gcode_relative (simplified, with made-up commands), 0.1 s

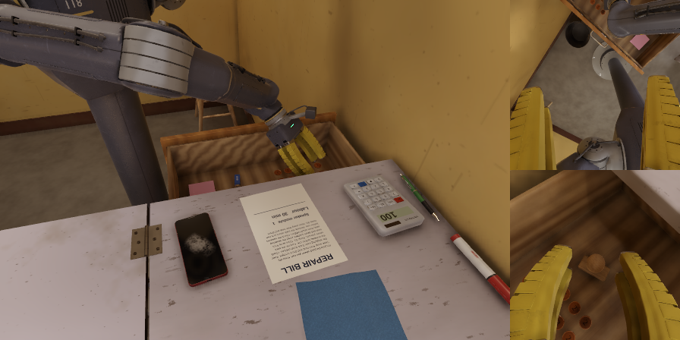R 612 196 109, 69 11 -71, 14 -99 -2, 56. L 369 248 570, 0 0 -100, 15 -99 0, 110. Camera 883 -385 670, -47 57 -68, 78 63 -1

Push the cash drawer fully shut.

T1 G91 G1 X-14.6 Y2.7 Z15.3 A0.8 B2.6 C-2.9 S55.6
